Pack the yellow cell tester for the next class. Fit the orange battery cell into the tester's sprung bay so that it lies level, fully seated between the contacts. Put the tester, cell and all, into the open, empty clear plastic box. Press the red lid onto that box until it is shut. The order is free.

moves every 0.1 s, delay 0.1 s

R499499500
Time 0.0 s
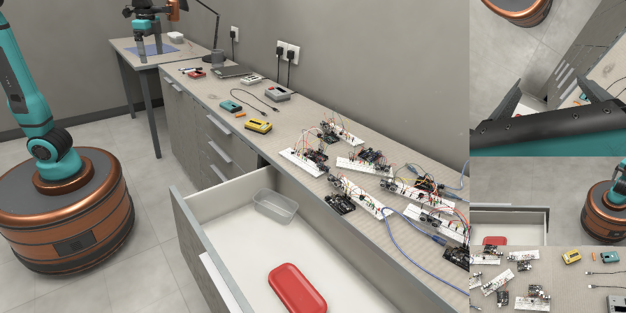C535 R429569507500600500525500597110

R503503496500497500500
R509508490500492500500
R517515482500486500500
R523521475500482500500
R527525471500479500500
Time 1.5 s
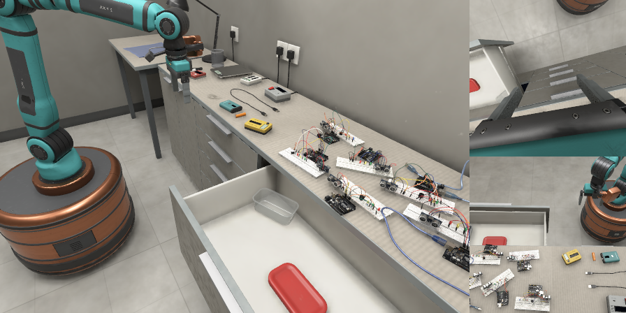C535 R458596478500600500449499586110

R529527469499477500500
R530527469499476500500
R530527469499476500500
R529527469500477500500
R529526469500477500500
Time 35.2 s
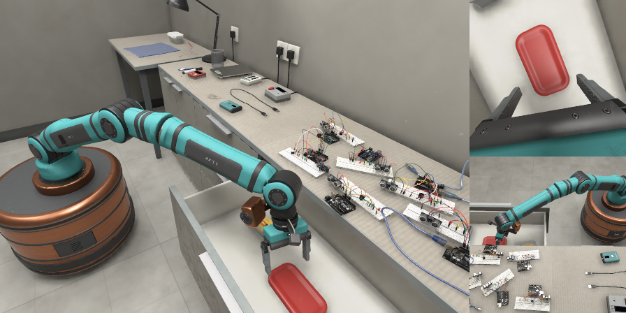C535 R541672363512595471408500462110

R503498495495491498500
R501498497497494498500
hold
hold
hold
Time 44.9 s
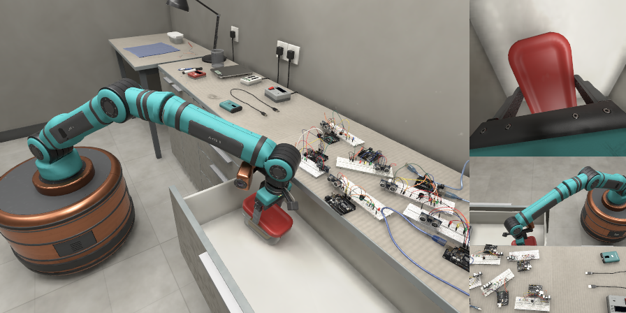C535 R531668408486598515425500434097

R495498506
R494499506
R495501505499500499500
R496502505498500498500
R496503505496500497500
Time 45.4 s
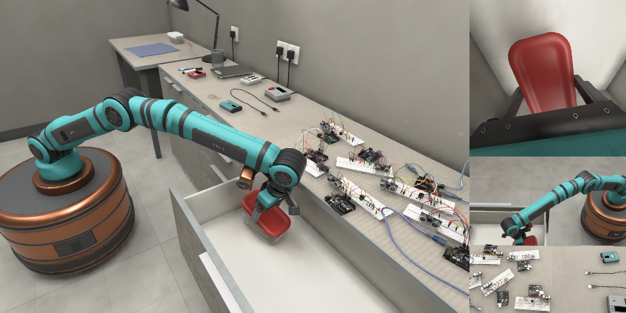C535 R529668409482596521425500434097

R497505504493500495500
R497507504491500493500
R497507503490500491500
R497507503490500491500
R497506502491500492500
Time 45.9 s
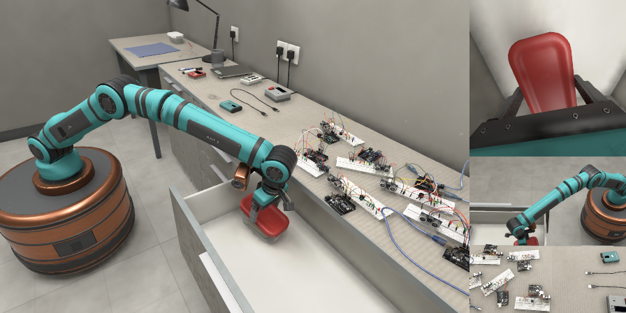C535 R528671410489599512425500434097

R498505502493500494500
R498504502495500496500
R499503502496500497500
R499503502497500498500
R499502501498500498500
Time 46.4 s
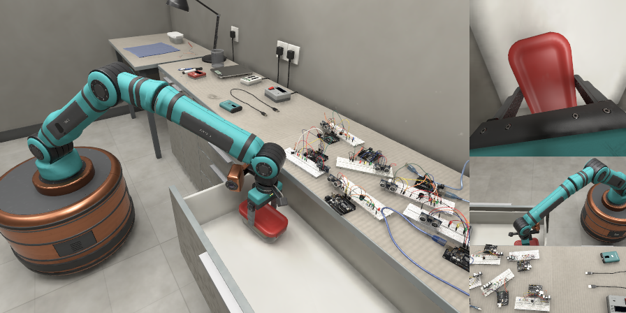C535 R527674411498600502425500434097

R499501501
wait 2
R500502501
R500504501
R500507501
R500509501
R500511501
R500512501
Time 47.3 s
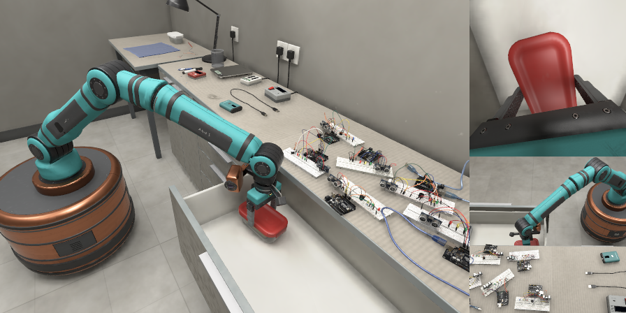C535 R527674411500600500425500434097

hold
R499512501
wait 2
R499506501
R499501501
R499499501
R499499501500500500510
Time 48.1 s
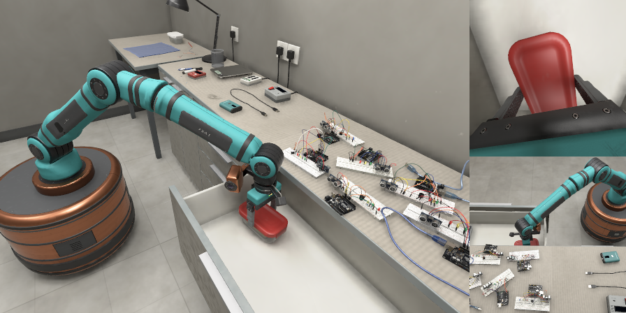C535 R527675411500600500425500434097

R499498501500500500509
hold
hold
R500496501
R500491500
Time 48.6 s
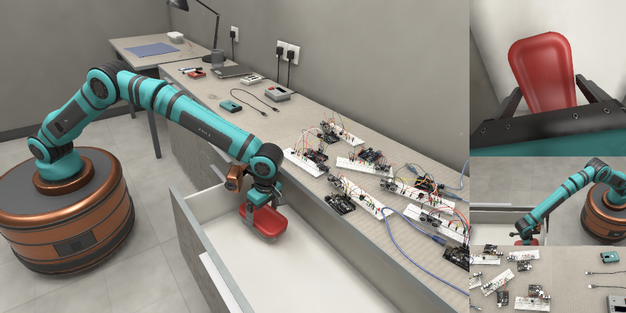C535 R527675411500600500425500434106

R500483500
R499478499
R497477498500500499500
R492483494501501498500
R487488489502501497460
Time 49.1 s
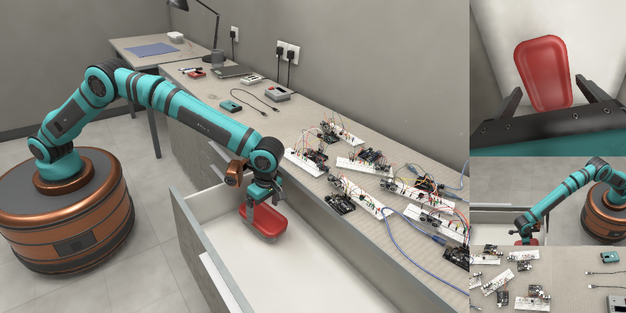C535 R527668410500600500425500434106

R481495484504502496460
R478498480505502495460
R477501479505502494460
R479503481505502494460
R483505486504502495460
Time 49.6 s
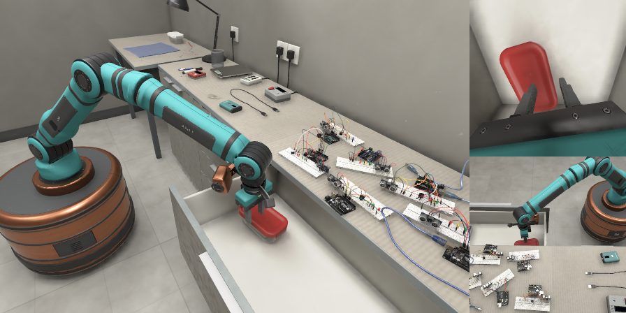C535 R519667403507600506424509436034

R489504492503501496475
R494502496
R497501499501500499500
hold
hold
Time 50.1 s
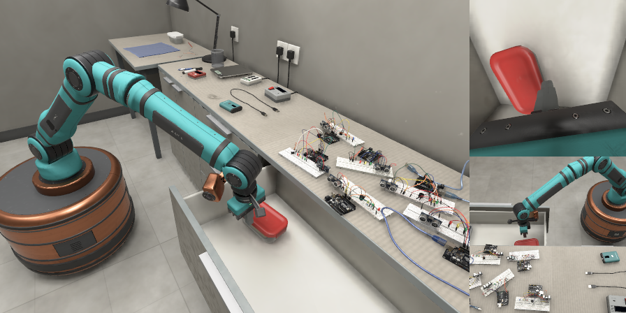C535 R516669400511599510423515438000

hold
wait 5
R499509501501500499500
R498519501502500497500
R498531500503500497500
R499534500502500497500
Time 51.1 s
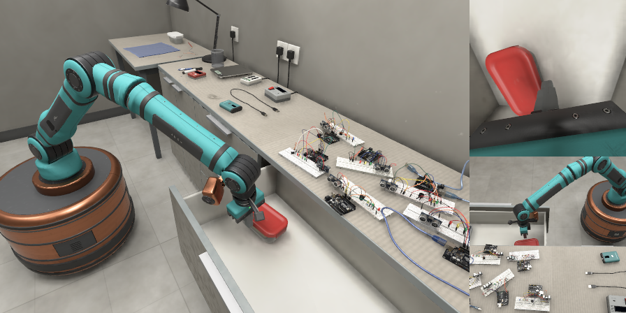C535 R515673400513599511424517438000

R501531502
R503524504
R506514506
R509507509
R514502513
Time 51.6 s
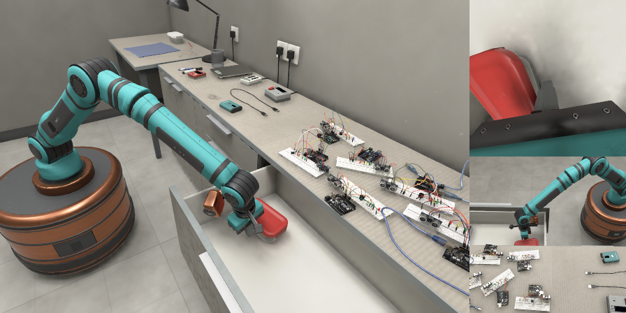C535 R517685401515598513424519438000

R518499517
R521498519
R522498520
R520499518
R517499516
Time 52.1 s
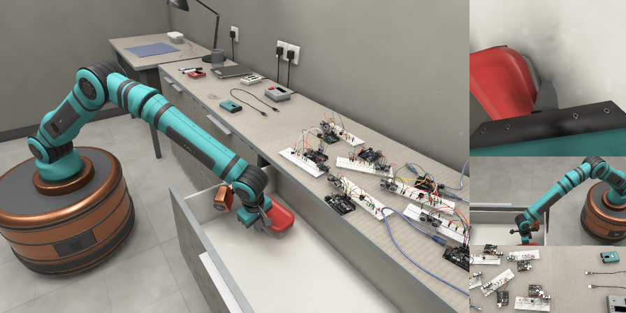C535 R525685408515598513424519438000

R511498511
R507498507
R504497504
R502498503
hold
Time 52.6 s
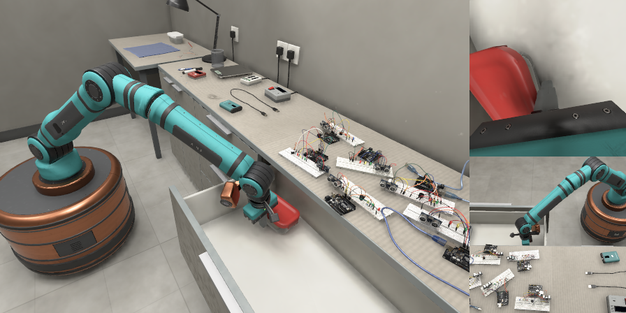C535 R529685411515598513424519438000

hold
hold
R495495497
R491490493
R488475489499500501500
R488460488498500502500
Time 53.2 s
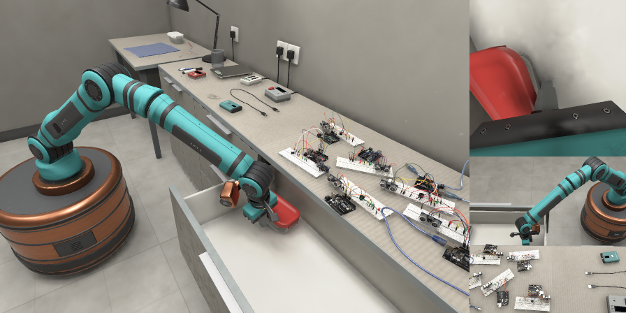C535 R528684411515598513424519438000

R490446488496500504500
R492439489495500506540
R494435490494500507540
R496434492494500507540
R497440494494500507540
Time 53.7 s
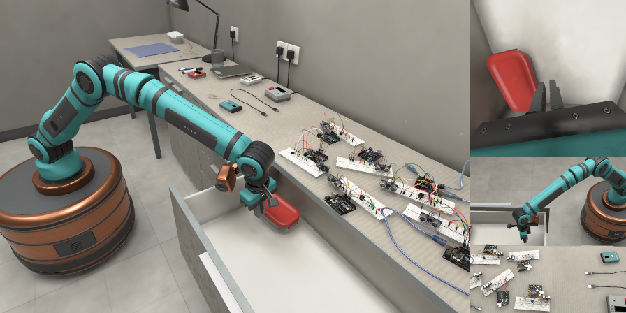C535 R524664406509599508423512437020

R498448495495500506540
R499461497496500505540
R499473498497500504530
R499485500498500502500
hold
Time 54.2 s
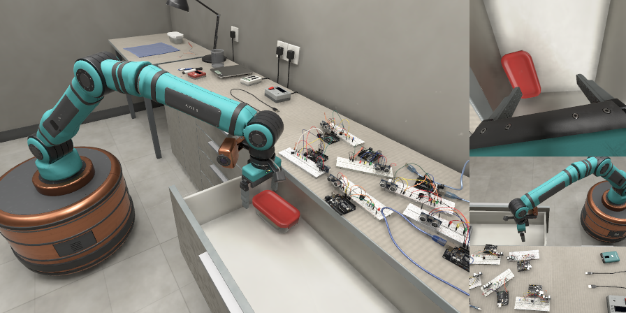C535 R523644403501600501423501437110

hold
R500497501
R500498501
hold
hold
